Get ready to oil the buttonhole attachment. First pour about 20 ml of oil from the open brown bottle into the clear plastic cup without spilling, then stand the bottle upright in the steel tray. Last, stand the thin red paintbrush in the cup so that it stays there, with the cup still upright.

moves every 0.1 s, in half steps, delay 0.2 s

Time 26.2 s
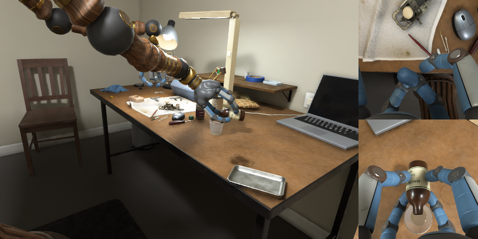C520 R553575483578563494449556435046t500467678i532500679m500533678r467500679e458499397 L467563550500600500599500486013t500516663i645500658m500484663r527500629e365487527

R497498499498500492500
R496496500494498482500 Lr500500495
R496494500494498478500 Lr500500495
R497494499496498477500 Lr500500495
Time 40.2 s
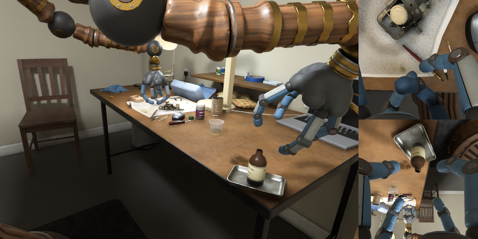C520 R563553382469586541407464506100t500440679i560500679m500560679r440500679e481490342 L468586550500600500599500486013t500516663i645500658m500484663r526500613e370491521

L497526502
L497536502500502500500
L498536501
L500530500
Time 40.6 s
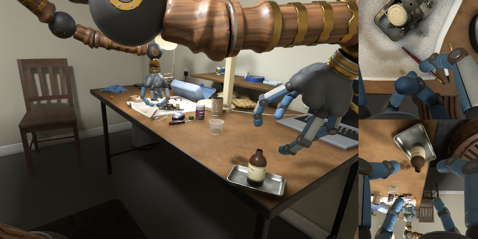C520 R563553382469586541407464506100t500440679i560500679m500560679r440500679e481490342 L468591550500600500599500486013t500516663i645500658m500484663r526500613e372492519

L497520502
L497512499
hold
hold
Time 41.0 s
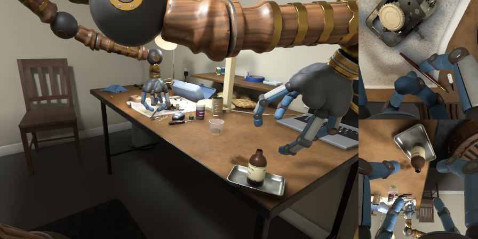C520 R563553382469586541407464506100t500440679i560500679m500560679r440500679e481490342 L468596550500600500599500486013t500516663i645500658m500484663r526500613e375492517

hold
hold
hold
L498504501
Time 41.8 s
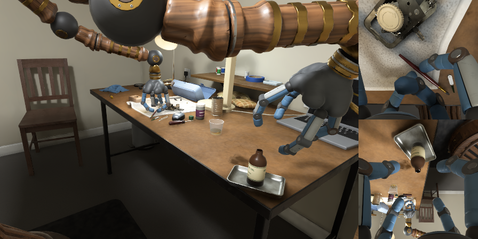C520 R563553382469586541407464506100t500440679i560500679m500560679r440500679e481490342 L468597550500600500599500485013t500516663i645500658m500484663r526500613e375492517

L498510501
L497510499
L497512499
L498500501
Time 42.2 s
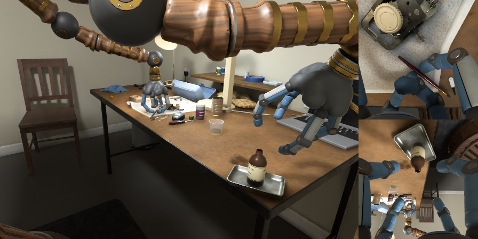C520 R563552382469586541407464506100t500440679i560500679m500560679r440500679e481490342 L468599550500600500599500486011t500515662i645500658m500484662r526500613e376492516

hold
hold
L496502498
hold
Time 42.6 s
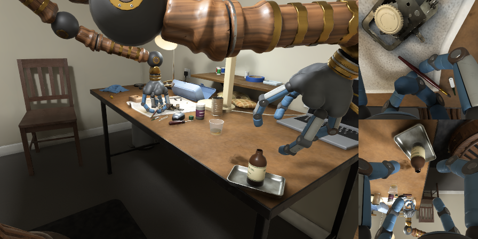C520 R563553382469586541407464506100t500440679i560500679m500560679r440500679e481490342 L468599550500600500599500486011t500515662i645500658m500484662r526500613e376492516

hold
hold
hold
hold
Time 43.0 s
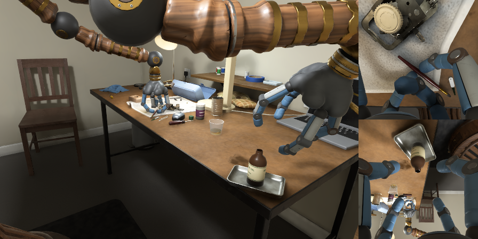C520 R563553382469586541407464506100t500440679i560500679m500560679r440500679e481490342 L468599550500600500599500486011t500515662i645500658m500485662r526500613e376492516

Lt500497502m500502500
hold
Lm500502500
L496502500t500497502m500503500
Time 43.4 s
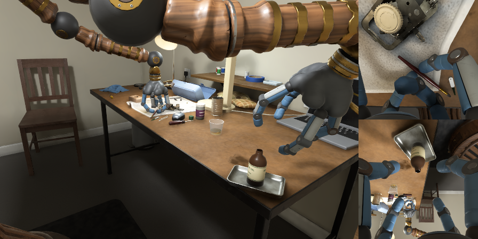C520 R563553382469586541407464506100t500440679i560500679m500560679r440500679e481490342 L468598550500600500599500486007t500513663i645500658m500486662r526500613e376492516

Lt500495499
Lt500494497m500503499
Lt500493496m500504498
Lt500493496
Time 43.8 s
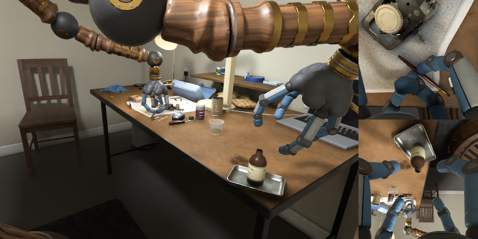C520 R563553382469586541407464506100t500440679i560500679m500560679r440500679e481490342 L468598550500600500599500486002t500509664i645500658m500487663r526500613e376492516

Lt500494497
Lt500496499
Lt500497502
hold
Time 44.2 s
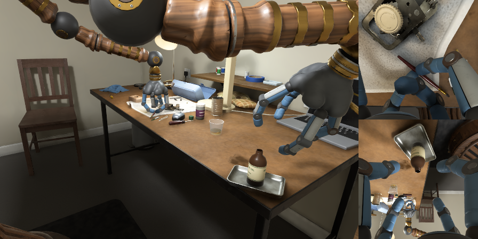C520 R563553382469586541407464506100t500440679i560500679m500560679r440500679e481490342 L468598550500600500599500486000t500507663i645500658m500487663r526500613e376492516

hold
L496502500
L496498500
L495482499
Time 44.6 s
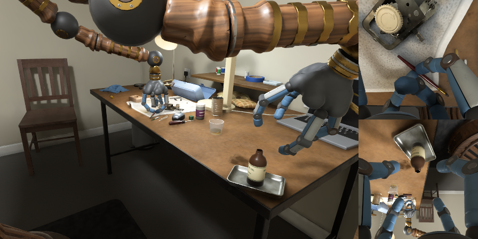C520 R563553382469586541407464506100t500440679i560500679m500560679r440500679e481490342 L468598550500600500599500485000t500506666i645500658m500487664r526500613e376492516

L501464497
L519444489505504497500
L542436476512510493500
L561446465519514489500e510492501
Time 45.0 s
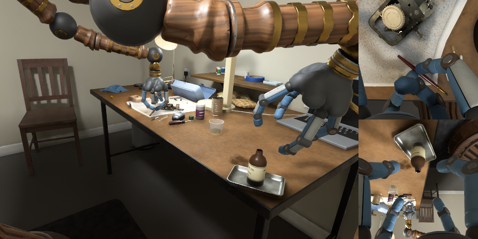C520 R563552382469586541407464506100t500440679i560500679m500560679r440500679e481490342 L470590549501600502599499484000t500506667i645500658m500486664r526500613e373492518

L574462457522518487500t500497498e522490494
L579470452524520486500t500496497e530492487
L578472450523520484500t500495497e532498479
L576474447523520484500t500495497e529512462
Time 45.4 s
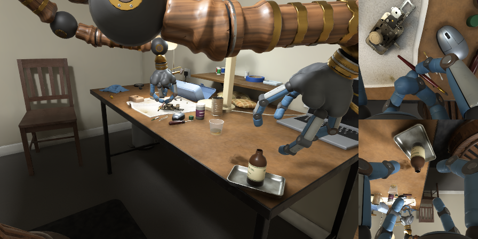C520 R563553382469586541407464506100t500440679i560500679m500560679r440500679e481491342 L486580541512598517596494471000t500506667i645500658m500486664r526500613e376491517

L575474445523520484500t500495497e528528444
L575476445525520483500e527534436
L572476444525518483500e526530434
L569478444525518483500e527524438
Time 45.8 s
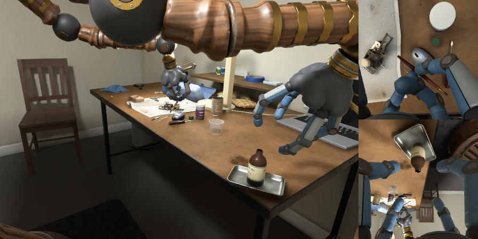C520 R563553382469586541407464506100t500440679i560500679m500560679r440500679e481490342 L504574529526591531589490455000t500504666i645500658m500485665r526500613e382496506

L569478444525520483500e527516447
L566478443527520482500e526512450
L565478441527520482500e527508452
L563480438525520483500e528506449
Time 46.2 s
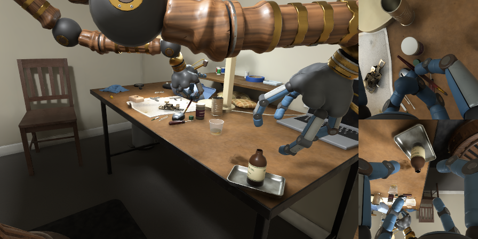C520 R563553382469586541407464506100t500440679i560500679m500560679r440500679e481490342 L521568517542580542580490441000t500504666i645500658m500485665r526500613e388500494

L562482439525518483500e528504449
L562484439525520483500e529502446
L560484440525520483500e529500446
L555486440523518484500e528498444
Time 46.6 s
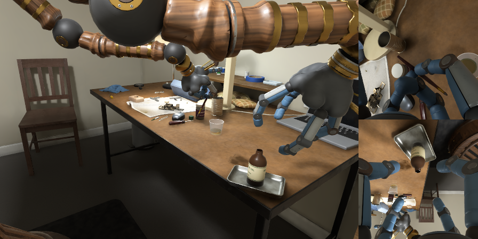C520 R563553382469586541407464506100t500440679i560500679m500560679r440500679e481490342 L536563503557566549569493428000t500504666i645500658m500485665r526500613e394500483

L550488446521518485500e527494452
L535492461517514490500e520494463
L519496477510508494500e512498470
L506500490504504495500
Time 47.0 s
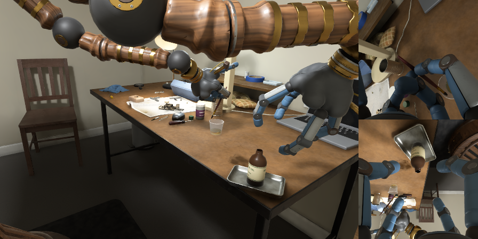C520 R563553382469586541407464506100t500440679i560500679m500560679r440500679e481490342 L548559492569552550559499419000t500503666i645500658m500485665r526500613e399499473

hold
hold
hold
hold
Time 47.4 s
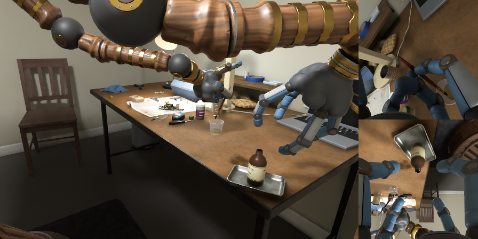C520 R563553382469586541407464506100t500440679i560500679m500560679r440500679e481491342 L549559490571550550558500418000t500504666i645500658m500485665r526500613e399500471

hold
L497500502
hold
L497498502
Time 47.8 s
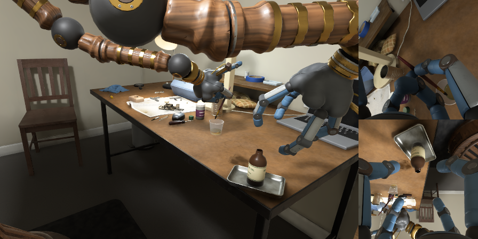C520 R563553382469586541407464506100t500440679i560500679m500560679r440500679e481490342 L549559490571550550558500418000t500503666i645500658m500485665r526500613e399500471

hold
hold
hold
L497506499
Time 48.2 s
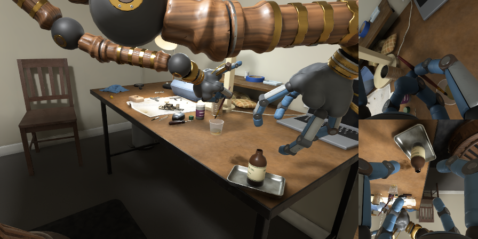C520 R563553382469586541407464506100t500440679i560500679m500560679r440500679e481490342 L549559491571550550558500418000t500503666i645500658m500485665r526500613e399500471

L499514498498498501500
L501528497
L501540497498500501500
L497548499
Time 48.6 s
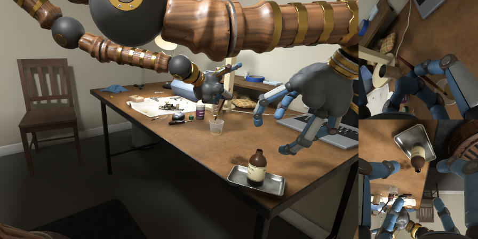C520 R563553382469586541407464506100t500440679i560500679m500560679r440500679e481490342 L550563490570551550558499419000t500503666i645500658m500485665r526500613e401499469

L496546500e520488467
L496536500e518490464
L496526498e515490470
L497514499e513492479
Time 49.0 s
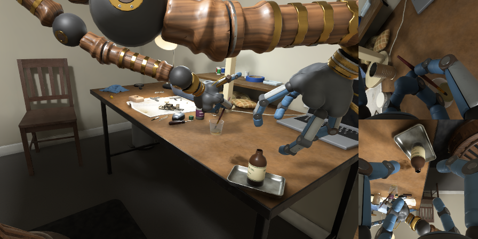C520 R563553382469586541407464506100t500440679i560500679m500560679r440500679e481490342 L550572490570551550558499419000t500503666i645500658m500485665r526500613e404497463

L496508500e510494485
L496504500e507494492
hold
hold
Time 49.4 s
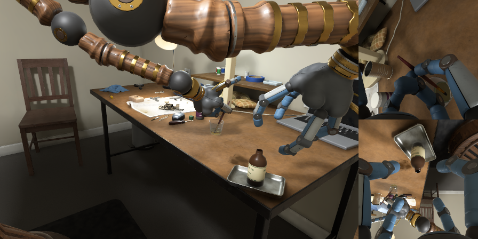C520 R563553382469586541407464506100t500440679i560500679m500560679r440500679e481490342 L550575490570552550558499419000t500504666i645500658m500485665r526500613e405496460

hold
hold
Lt500509507m500498500
Lt500504501
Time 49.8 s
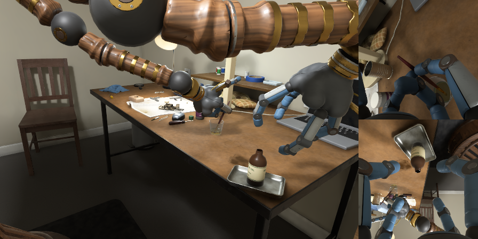C520 R563553382469586541407464506100t500440679i560500679m500560679r440500679e481490342 L550575490570551550558499419000t500503666i645500658m500485665r526500613e405496460

Lt500504501
Lt500504501m500497501
Lt500504501m500495503
Lt500504501
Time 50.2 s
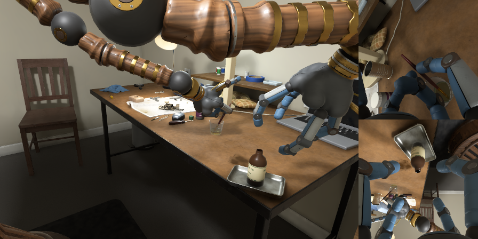C520 R563553382469586541407464506100t500440679i560500679m500560679r440500679e481490342 L550575490570551550558499419006t500509668i645500658m500483665r526500613e405496460

Lt500504501m500495503
Lt500504501m500495503
Lt500504501m500495503
Lt500504501m500495503
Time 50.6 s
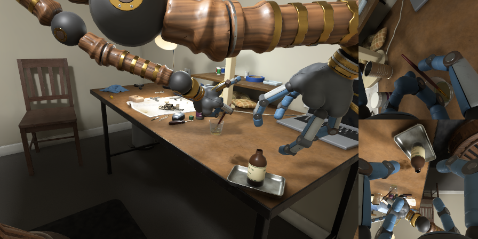C520 R563553382469586541407464506100t500440679i560500679m500560679r440500679e481490342 L550575490570551550558499419018t500515670i645500658m500477669r526500613e405496460

Lt500504501m500495503
Lt500504500m500495502
Lt500504500m500495502
L494496497t500504500m500495502
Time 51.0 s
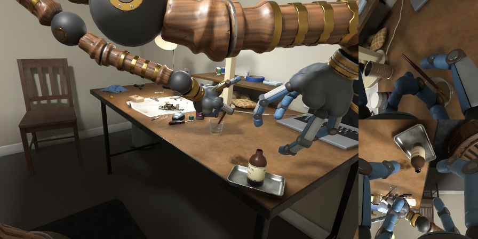C520 R563553382469586541407464506100t500440679i560500679m500560679r440500679e481490342 L550575490570551550558499419028t500519671i645500658m500472672r526500613e405496460

L487490494t500504500m500495502
L477482488t500504500m500495502
L469474483t500504500m500495502
L462460474t500504500m500495502
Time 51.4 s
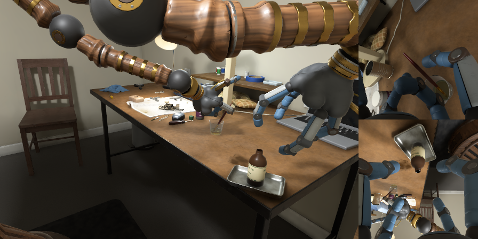C520 R563553382469586541407464506100t500440679i560500679m500560679r440500679e481490342 L548573488570552550558499419039t500524671i645500658m500466674r526500613e400501462

L454448469t500504500m500495502
L448440466t500504500m500494502
L448436466t500504500m500494502
L450438466t500504500m500495501
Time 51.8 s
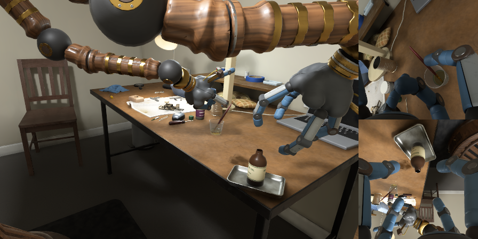C520 R563553382469586541407464506100t500440679i560500679m500560679r440500679e481490342 L538562482570552549558499418050t500529671i645500658m500460677r526500613e386512462

L457444470t500504500m500495501
L468462477t500504500m500495501
L480478486m500495501
L490490494t500504503m500496500
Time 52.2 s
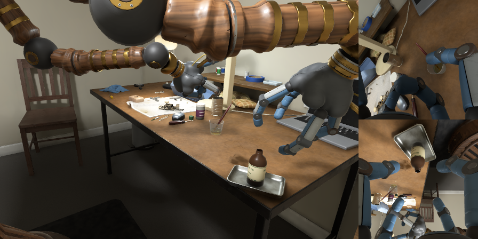C520 R563552382469586541407464506100t500440679i560500679m500560679r440500679e481490342 L529550475570552549558499419060t500534671i645500658m500454678r526500613e377518461

Lt500502503m500496500
L497500499t500502503m500496500
Lt500503503m500496501
Lt500504503m500496501
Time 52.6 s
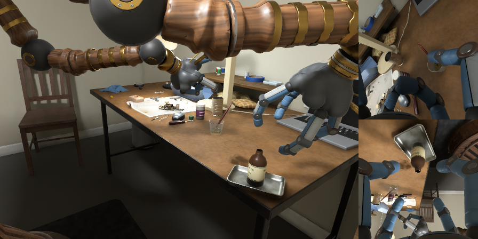C520 R563553382469586541407464506100t500440679i560500679m500560679r440500679e481490342 L528548474570552550558499419069t500537674i645500658m500449679r526500613e376518460

Lm500497500
Lt500504503
hold
Lt500503502
